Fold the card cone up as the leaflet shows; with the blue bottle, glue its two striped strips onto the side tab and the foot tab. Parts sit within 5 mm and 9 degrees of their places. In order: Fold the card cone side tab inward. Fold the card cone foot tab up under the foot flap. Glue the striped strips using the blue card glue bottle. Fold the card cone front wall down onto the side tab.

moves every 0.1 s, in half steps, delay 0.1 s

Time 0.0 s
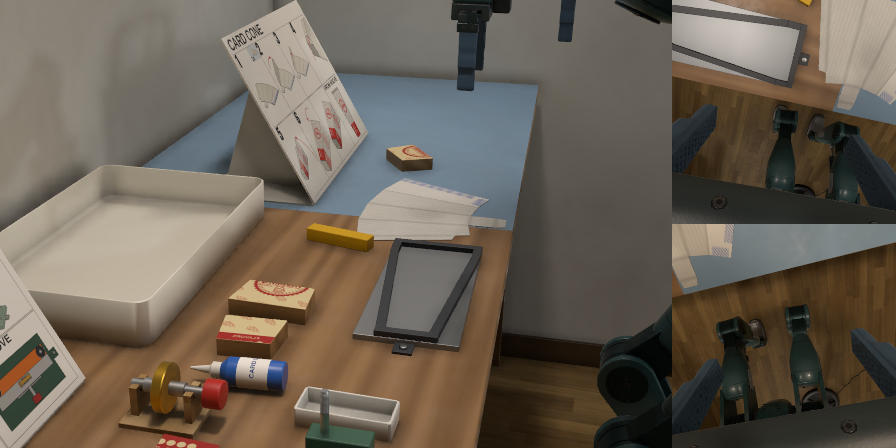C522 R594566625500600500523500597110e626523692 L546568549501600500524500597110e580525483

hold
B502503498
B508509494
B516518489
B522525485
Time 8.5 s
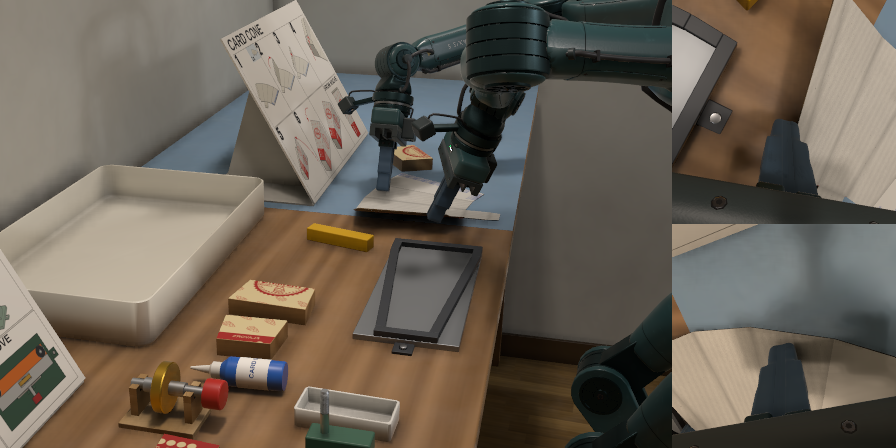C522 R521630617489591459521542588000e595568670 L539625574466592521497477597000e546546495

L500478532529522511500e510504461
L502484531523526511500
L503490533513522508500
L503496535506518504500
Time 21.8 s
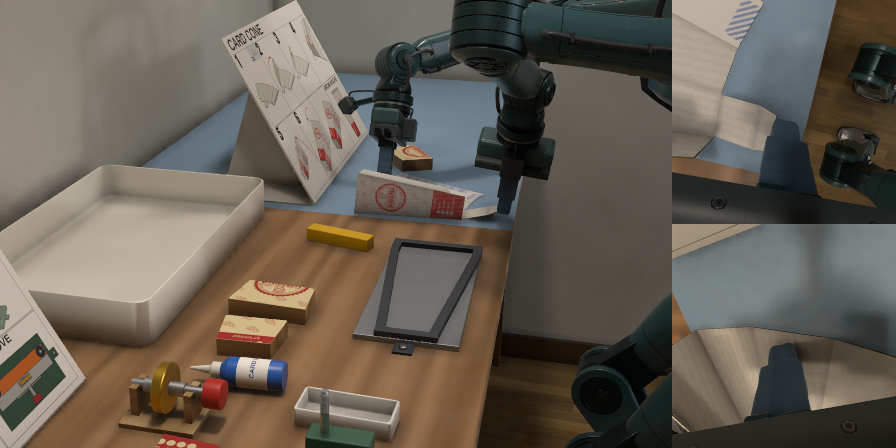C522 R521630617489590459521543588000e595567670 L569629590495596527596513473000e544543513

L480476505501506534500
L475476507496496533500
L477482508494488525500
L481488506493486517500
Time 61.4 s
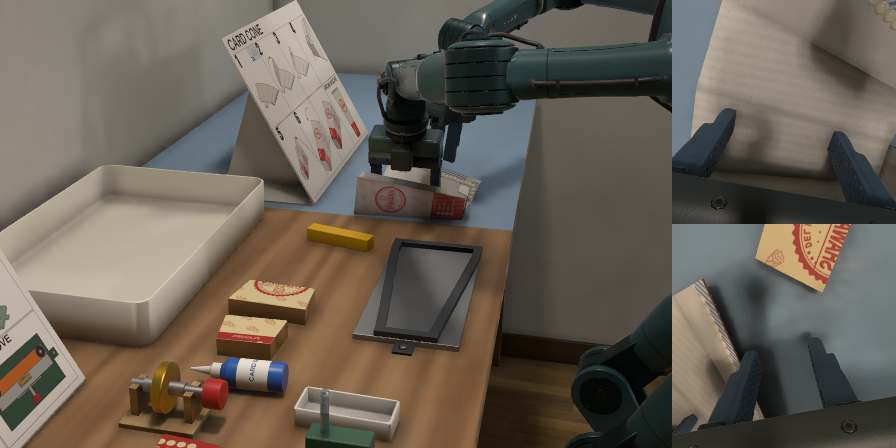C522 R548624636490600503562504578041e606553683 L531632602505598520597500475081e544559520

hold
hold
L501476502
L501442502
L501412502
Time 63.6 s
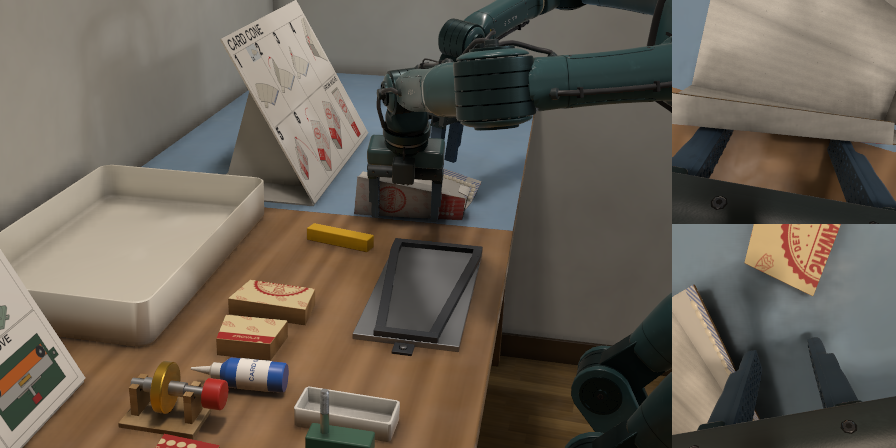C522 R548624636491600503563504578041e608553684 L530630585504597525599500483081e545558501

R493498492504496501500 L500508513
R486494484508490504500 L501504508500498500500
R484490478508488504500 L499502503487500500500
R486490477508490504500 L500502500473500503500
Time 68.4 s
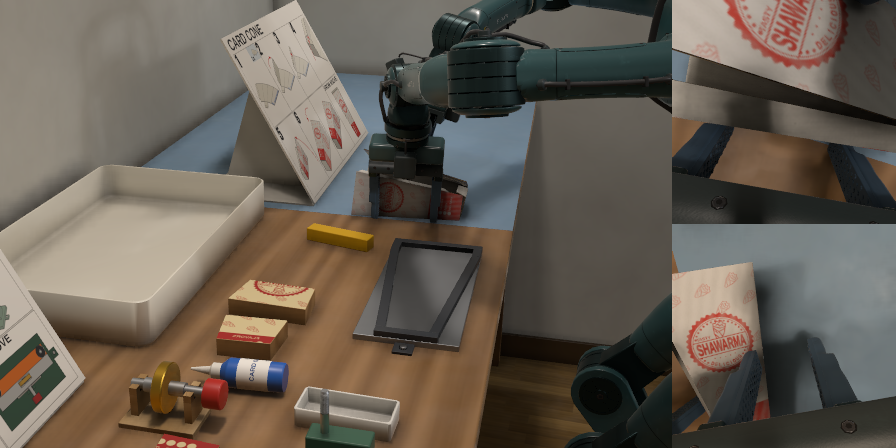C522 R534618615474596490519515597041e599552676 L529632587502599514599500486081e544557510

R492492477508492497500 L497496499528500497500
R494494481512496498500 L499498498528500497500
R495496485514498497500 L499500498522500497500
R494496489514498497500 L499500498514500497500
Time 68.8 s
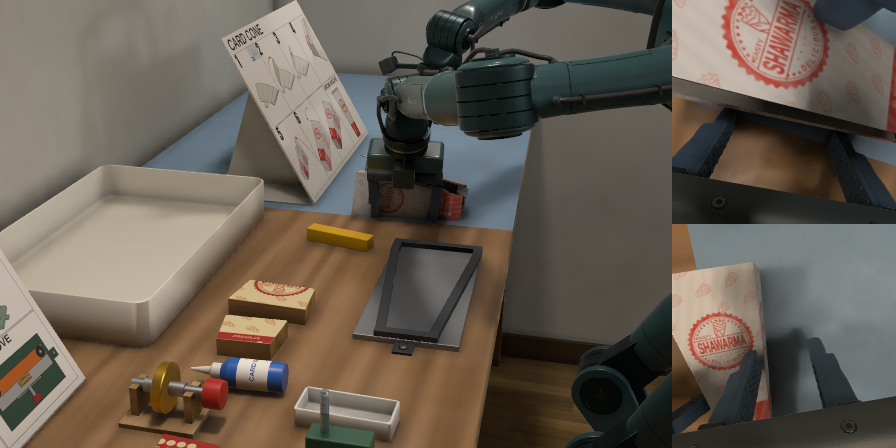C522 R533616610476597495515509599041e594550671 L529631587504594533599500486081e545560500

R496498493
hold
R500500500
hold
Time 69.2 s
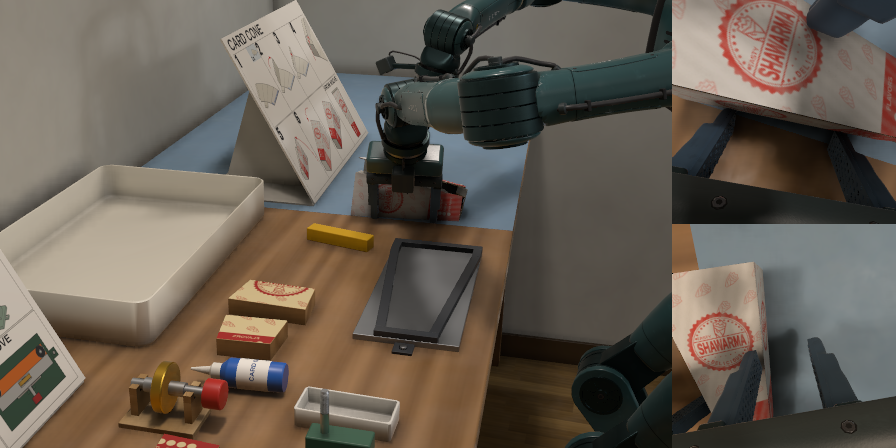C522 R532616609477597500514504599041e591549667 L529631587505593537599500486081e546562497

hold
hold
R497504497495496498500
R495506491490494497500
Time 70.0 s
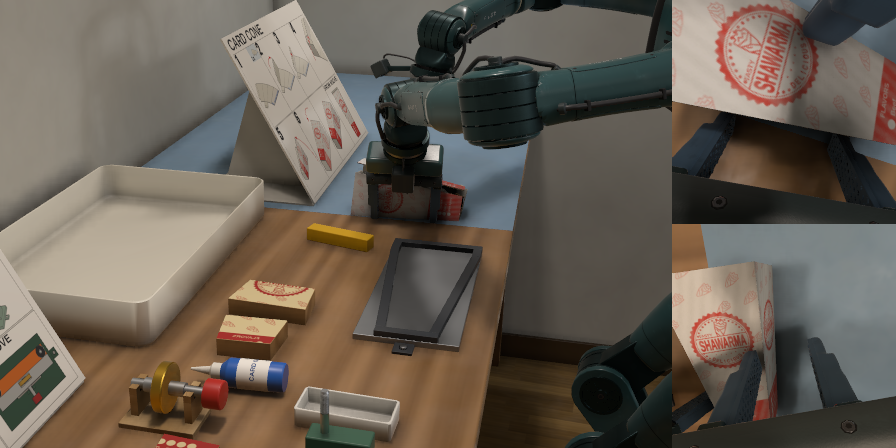C522 R531617608480598491510511599041e592551668 L529631587505593537599500486081e546562497

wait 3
R502504499
R502506499
hold
hold
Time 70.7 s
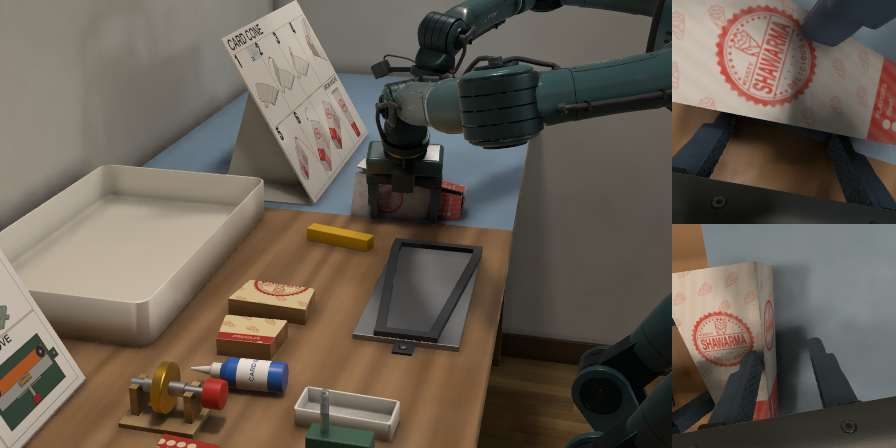C522 R531617608479597491510511599041e592552668 L529631587505593537599500486081e546562497

hold
L493480486499510503460
L486458471496522506460
L476448468491544511460
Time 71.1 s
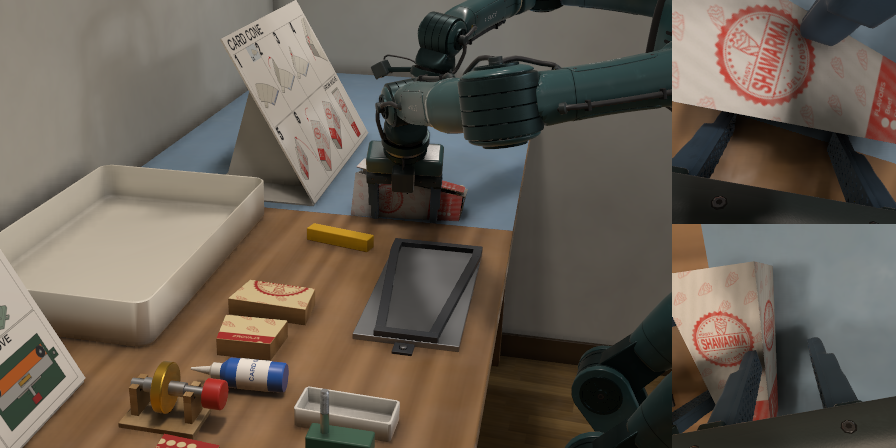C522 R531617608479597491510511599041e592552668 L529630586506593536599501484075e546561496

L471450472487564513468
L464454481486576513500e493470528
L458458487487578513500e490472544
L450462496489580510500e492478556
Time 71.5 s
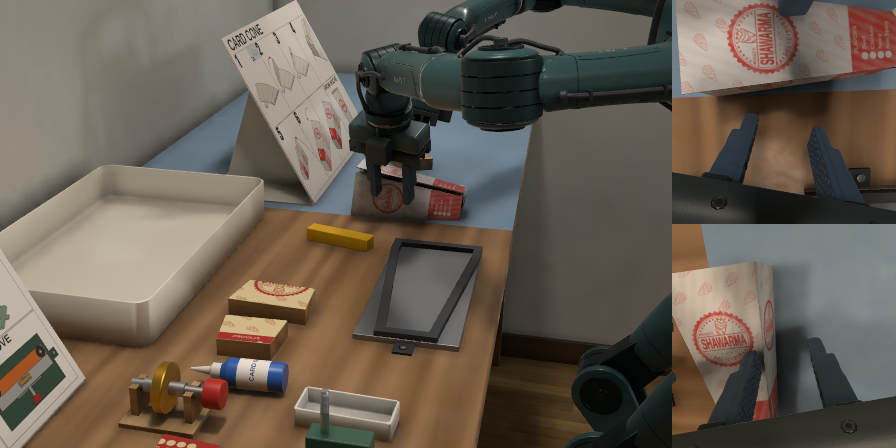C522 R531617608479597491510511599041e592552668 L523619580510596526584506446039e546556497

L447466499489580506500
L447468505491580503500
L449470511492580503500
L458478525492580501500
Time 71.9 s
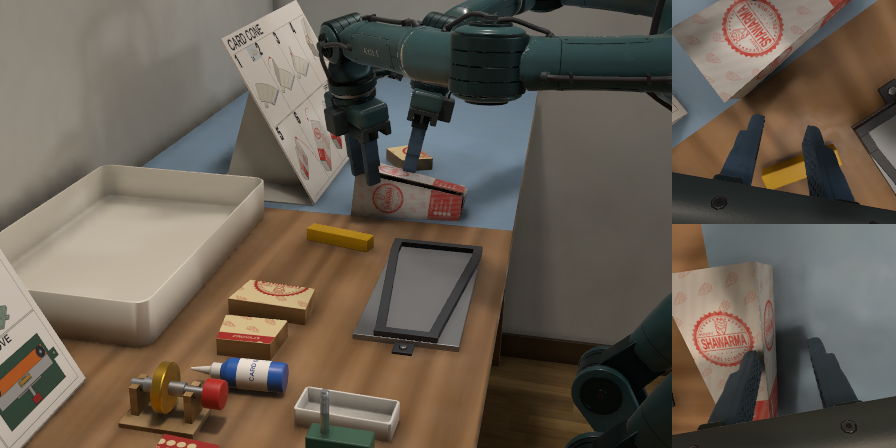C522 R531617608479597491510511599041e592552668 L512612580517598512541504409034e544553510

L467486541493576498500
L483496555495554498500
L496512556497528499500
L506550536
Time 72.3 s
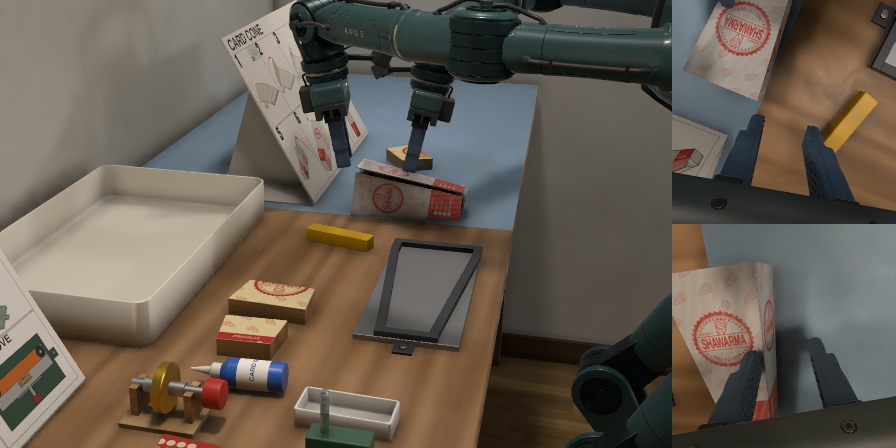C522 R531617608479597491510511599041e592552668 L506608587521598498492500400034e547552535

L511578513501502502500
L508562499e494524483
hold
hold
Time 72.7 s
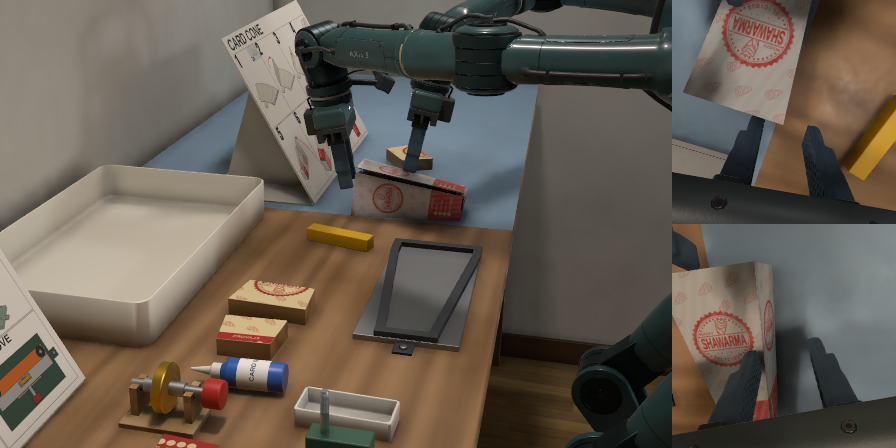C522 R531617608479597491510511599041e592552668 L508620592521598497487500401034e548558540

L500500500
hold
hold
L503522497500502500500
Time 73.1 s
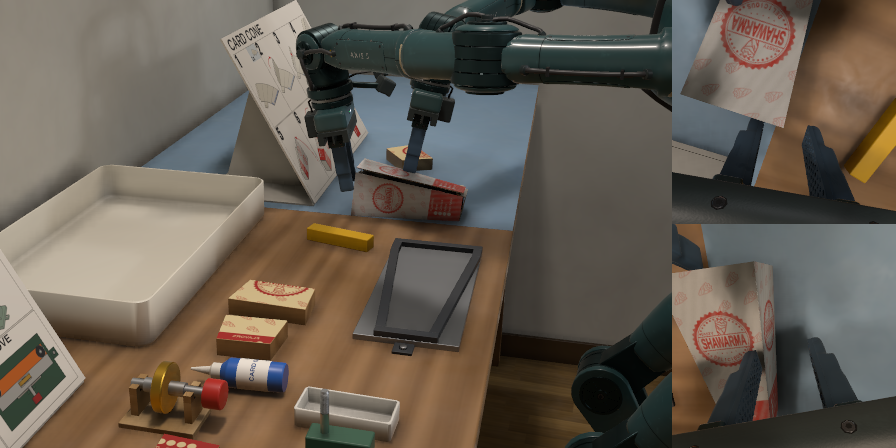C522 R531617608479597491510511599041e592552668 L508620592521598498487500401034e548558540

L506540494
L504534488500502500500
L501512485
L497502486
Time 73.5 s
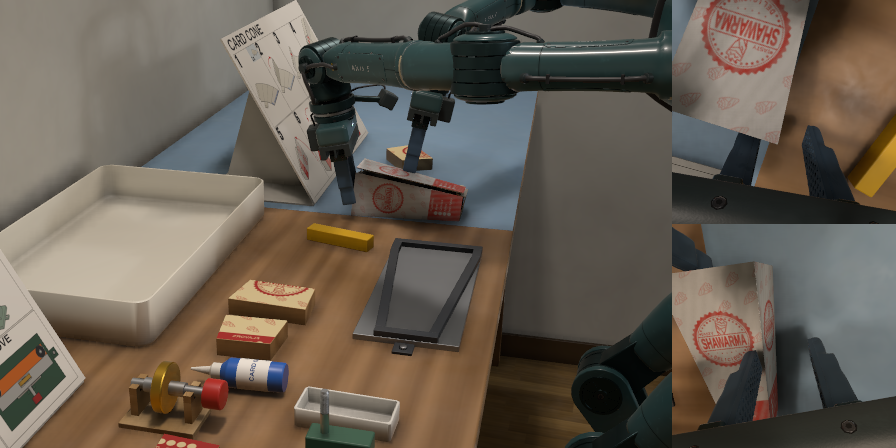C522 R532617608479597491510511599041e592552668 L509626591521598497486500401034e548561538

L499500492
L497500492
L498500494
L498500494
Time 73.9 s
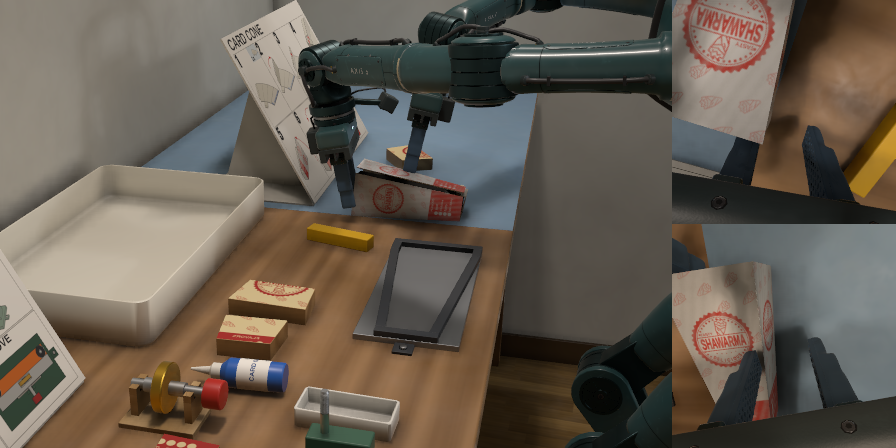C522 R532617608479597491510511599041e592552668 L508626588520598497486500401035e547561535

hold
hold
hold
hold
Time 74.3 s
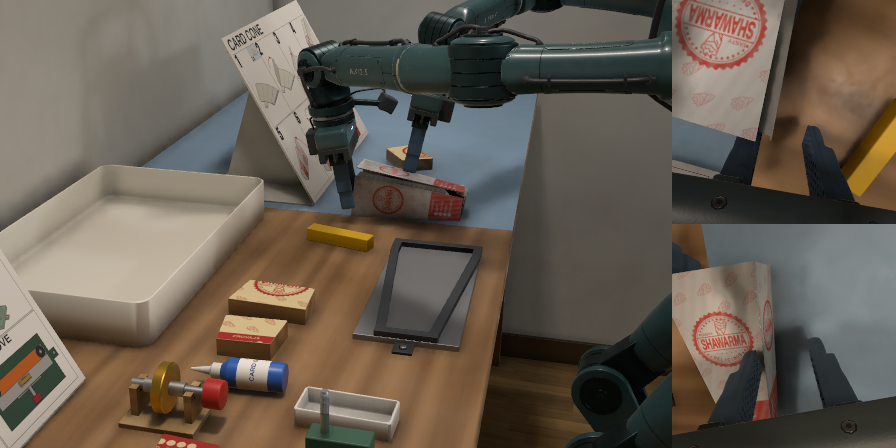C522 R532617608479597491510511599041e592552668 L508626588520598497486500401034e547560534

R499504498 L503494516500498500500
L506490530
R499506496 L505490534500498500500
L503492527
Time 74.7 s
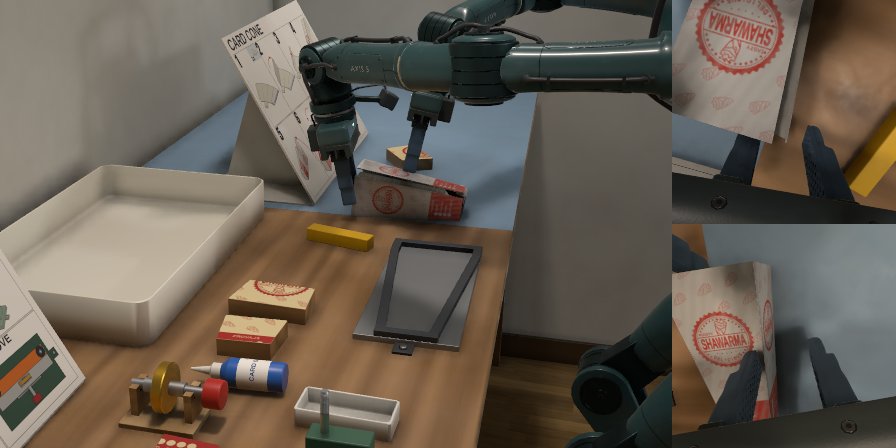C522 R531617607480597491510511599041e592552668 L509625591521598498487500401034e547560537

L501496516
L501500510
L500502506
L500502506
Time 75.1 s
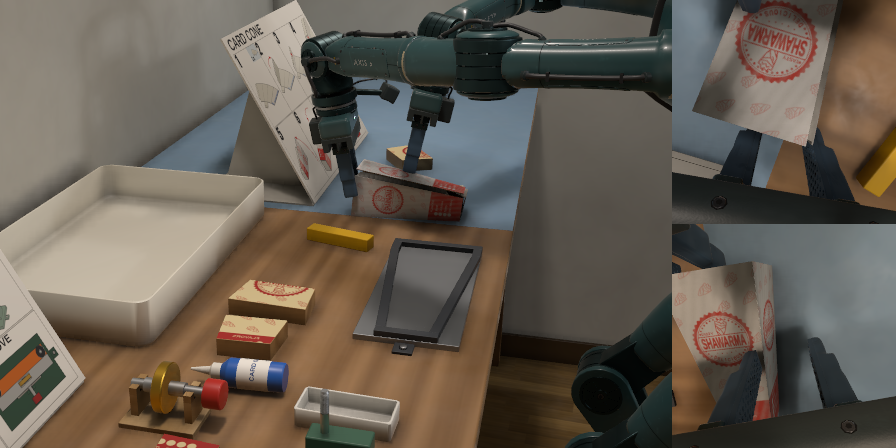C522 R531617607480597491510511599041e592552668 L509624595521598498488500401035e549560542

L499500503
L497498499
L491488486
L484480478
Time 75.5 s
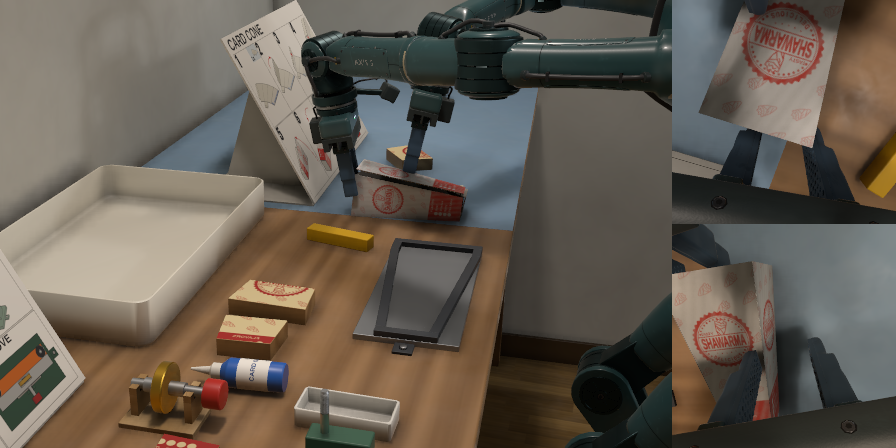C522 R531617607480597491510511599041e592552668 L509624595521598498488500401034e550560543

L487484481
L496494493
hold
hold
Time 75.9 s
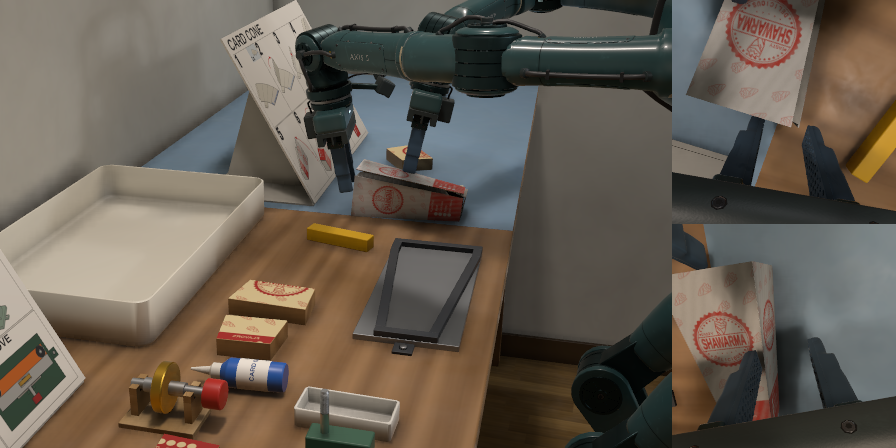C522 R531617607479597491510511599041e592552668 L507621592520598498488500401034e549559540

L485472488500494500500
L474446475501486502540
L476450460504468505540e476464430
L489474449507454508540
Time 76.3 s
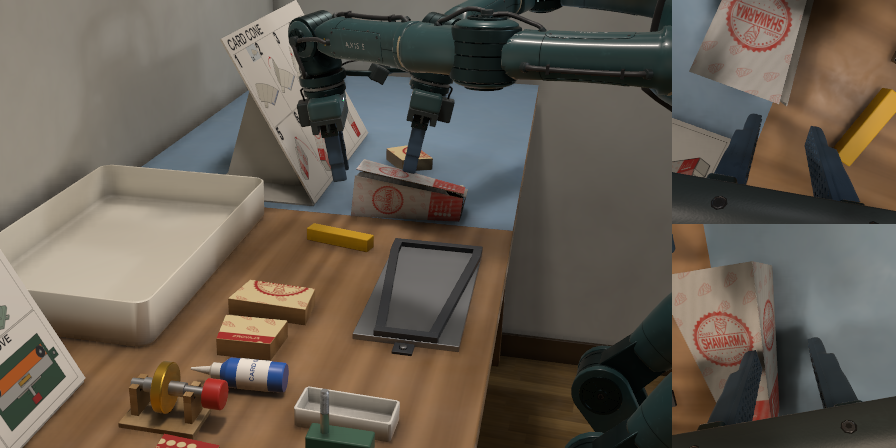C522 R531617607479597491510511599041e592552668 L504614589519598500495501400044e548556539

L501492442509442508540
L525502449511436507533
L546510457512430504500e501498368
L567516467515426501500e512500375
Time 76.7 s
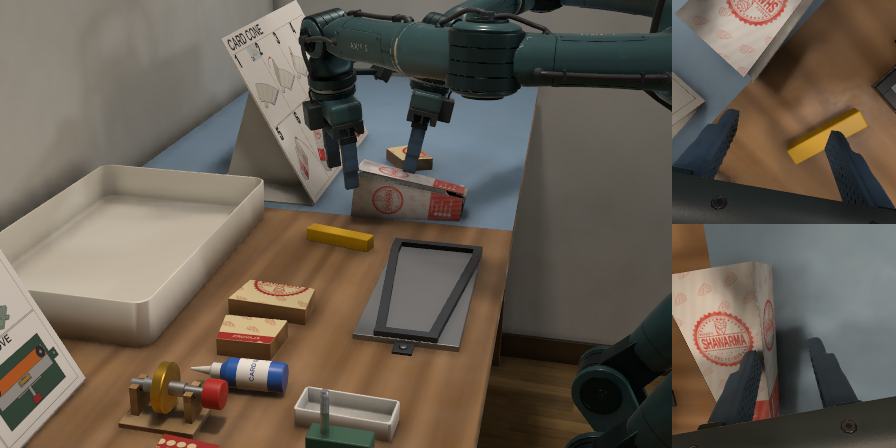C522 R531617607480597491510511599041e592552668 L506612578510599512536508407080e544553513

L577522478519422500500e519504390
L584528486520420497500e524510403
L584526492523420492500e523508420
R502504499 L585526501526422489500
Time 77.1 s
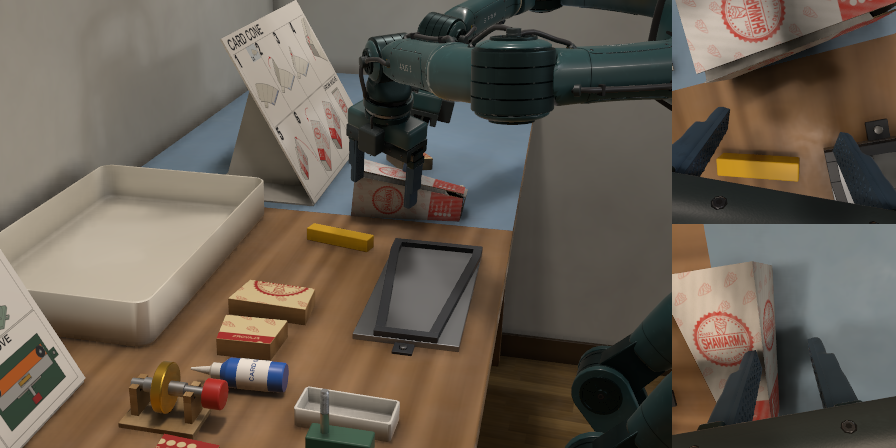C522 R531617607479597491510511599041e592552668 L522616573498596528580518442091e547553490

L584526509529424486500
L584528522526434485500
L575526534523448486500
L550524542514468491500
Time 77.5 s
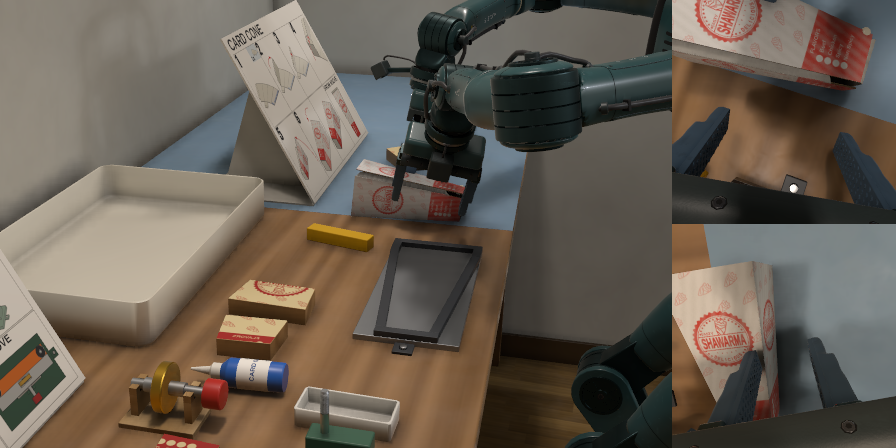C522 R531617607479597491510511599041e592552668 L539621576488590543598516492091e552557479

L521520542
L501512529
hold
hold
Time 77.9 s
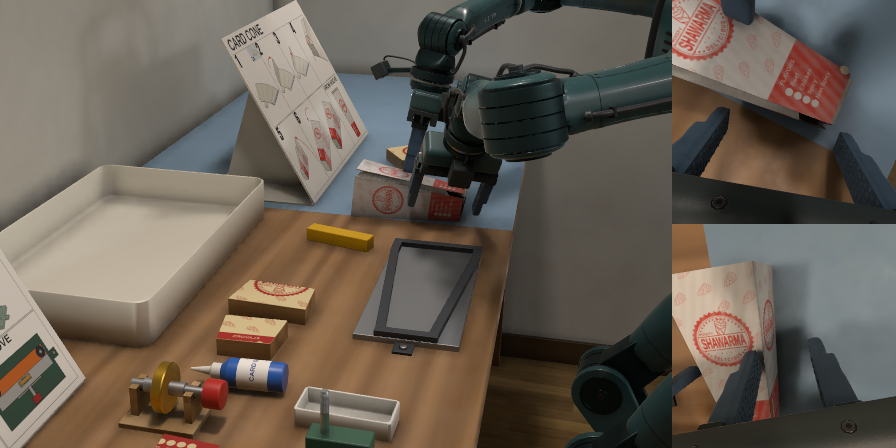C522 R531617607479597491510511599041e592552668 L544625583487588545599514502091e550562485

hold
L492502509
L489504517500498500500
L489502517
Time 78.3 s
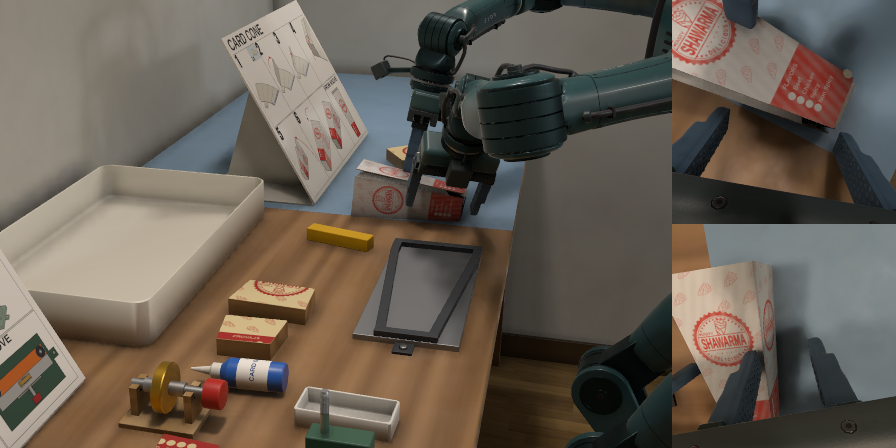C522 R531617607479597491510511599041e592552668 L543625584487588545599514502091e550562485

L493500511
L494500506
L496500506
L497500503
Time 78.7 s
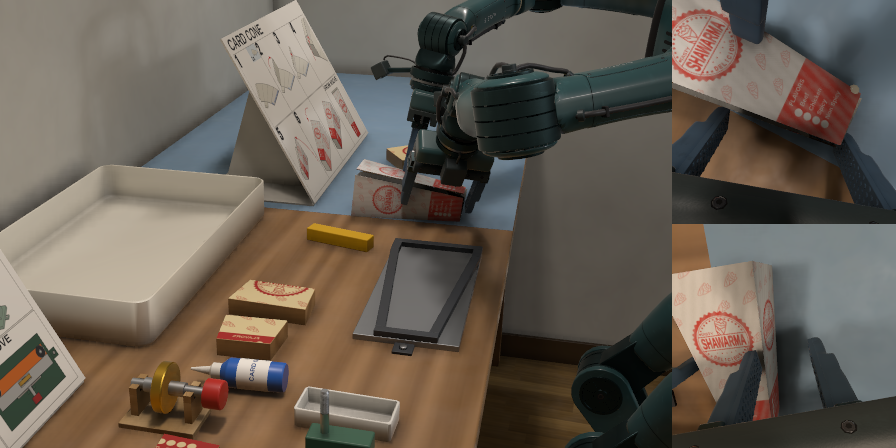C522 R531617607479597491510511599041e592552668 L541625586486588545599514503091e548562488

hold
hold
R500502500510500499500
R500500500522500497500
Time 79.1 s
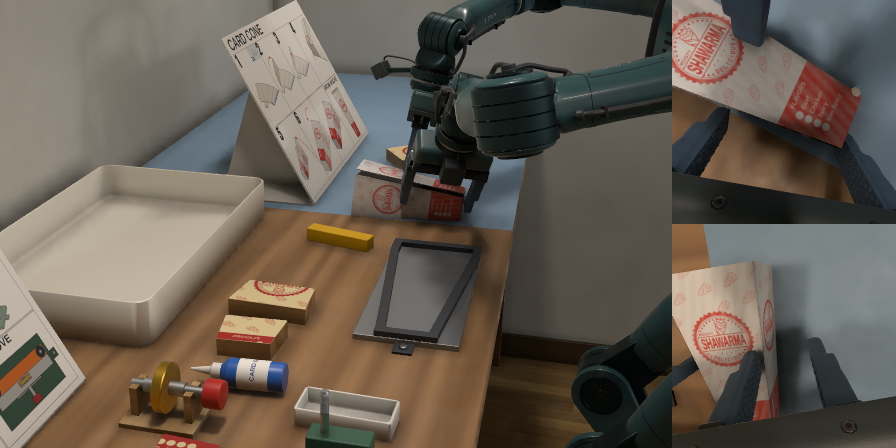C522 R531617607480598491510511599041e592552668 L541625587486588545599514503091e548562488

R500500500528500497500
R500500500527500497500
R500502500516500499500
R501504502508500497500
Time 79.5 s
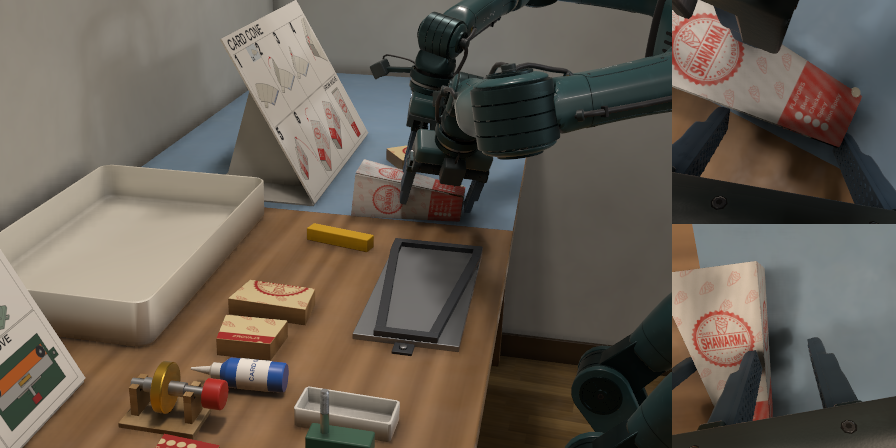C522 R531616607481598508510494599041e588548661 L541625587486588545599514503091e548562488

hold
hold
hold
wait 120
R500506500492500501500
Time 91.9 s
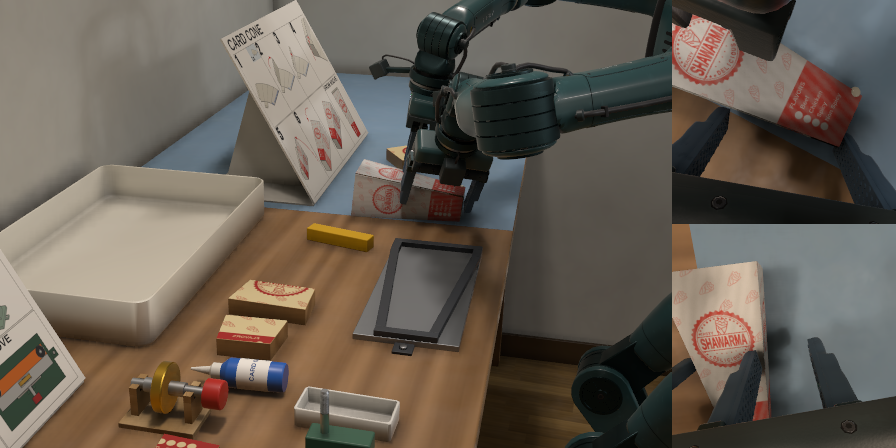C522 R531616607482598509511493599041e587548660 L541625587486588545599514503091e548562488

R500508500482500502500
R500510500475500502500
R500510500475500502500
R500508500484500501500
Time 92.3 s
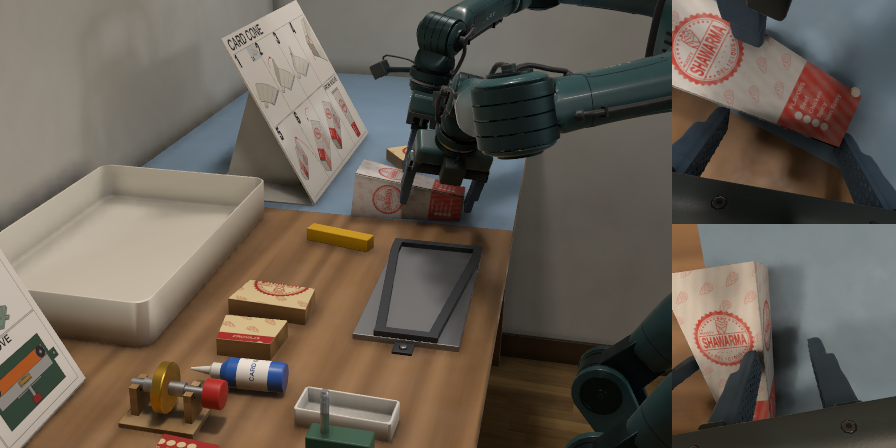C522 R531617607480598496511506599041e590550664 L541625587486588545599514503091e548562488

hold
R500504500498500501500
hold
hold
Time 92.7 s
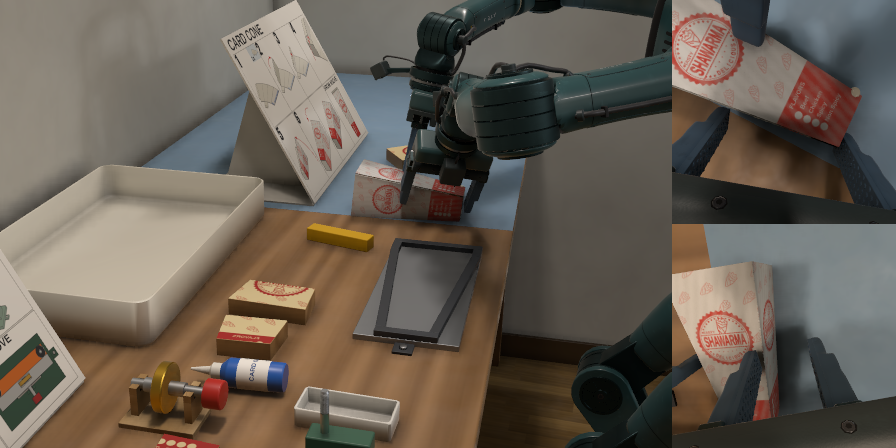C522 R531617607480597491510512599041e592552668 L541625587486588545599514503091e548562488

R501490502 L505496490
R503474503502500499540 L511490477500500500520
R503446503502500499540 L516474465
R509426508500500500540 L519458457
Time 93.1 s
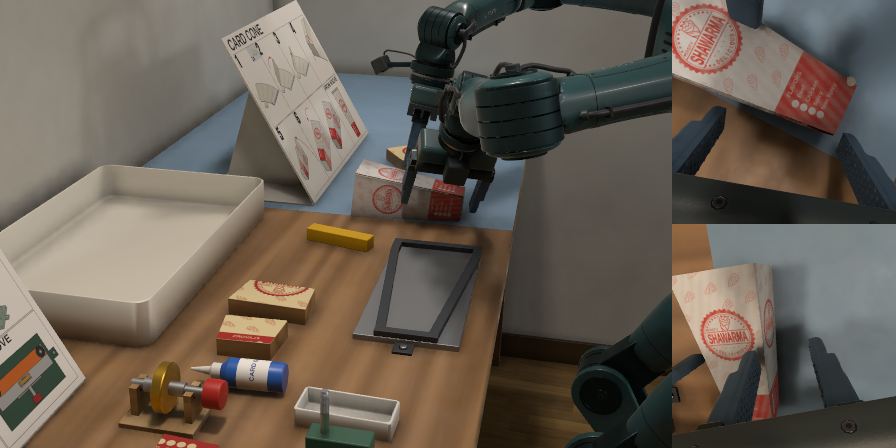C522 R532614607480598491510511599047e592551668 L543624584486588545599514503101e549562486

R527416524500500500540 L521444450
R548418541500500500540 L524436445e528462440
R550434542500500500540 L522444452e527466449
R541456534 L516460465
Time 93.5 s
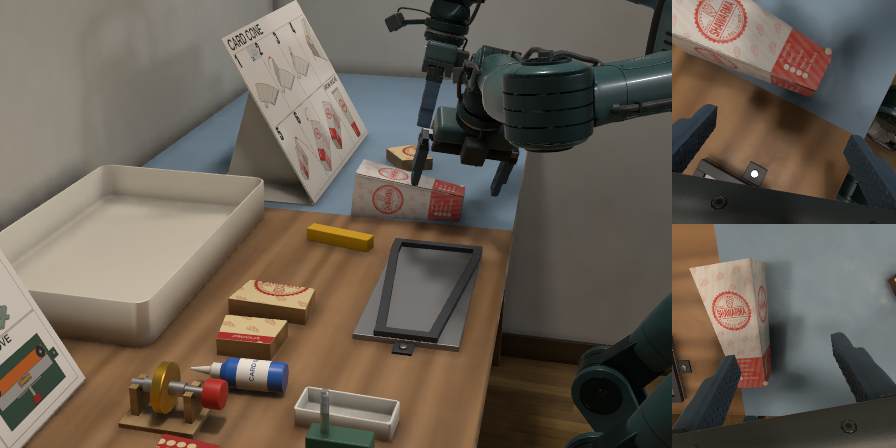C522 R538597613479597491510511599083e598543674 L547612573486588545599514503110e554556475

R524480519 L507480483
hold
L500500500
hold
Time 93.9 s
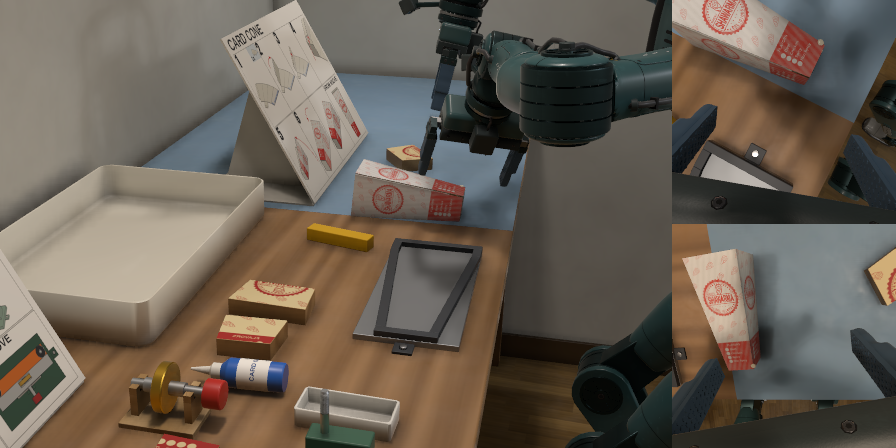C522 R542593617480597491510511599110e603540679 L549608570486588545599514503110e557553470

hold
L500500500
hold
hold
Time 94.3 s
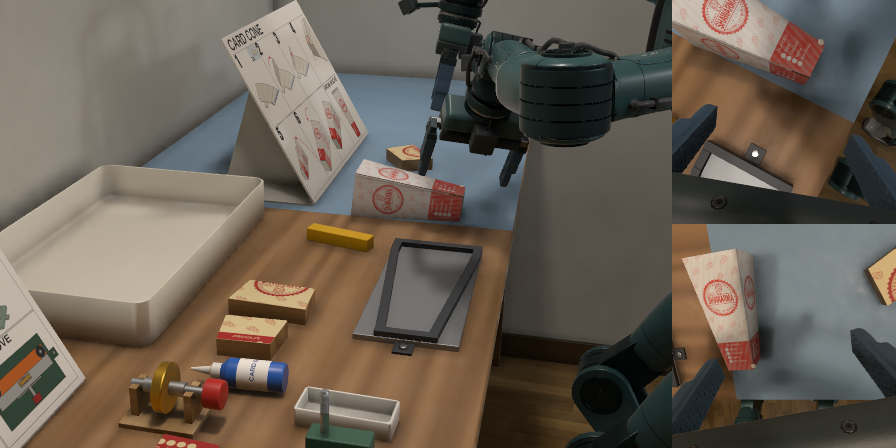C522 R542593617480598491510511599110e603540679 L549608570486588545599514503110e557553470

hold
hold
hold
hold
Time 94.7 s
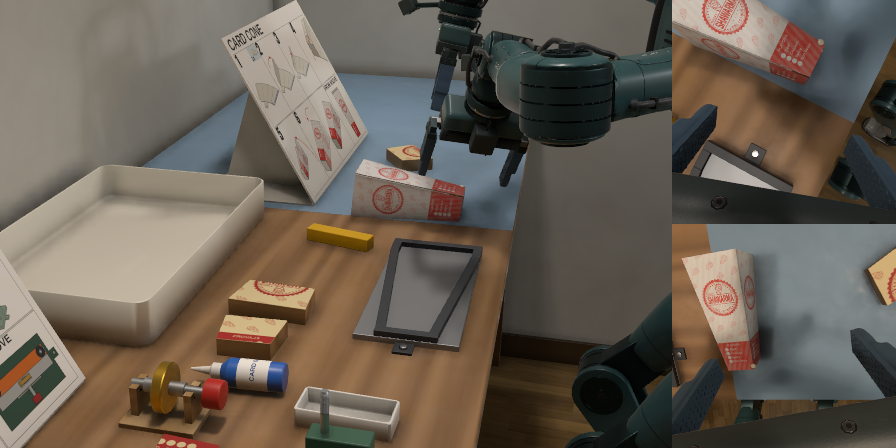C522 R542593617480598491510511599110e603540679 L549608570486588545599514503110e557553470

done
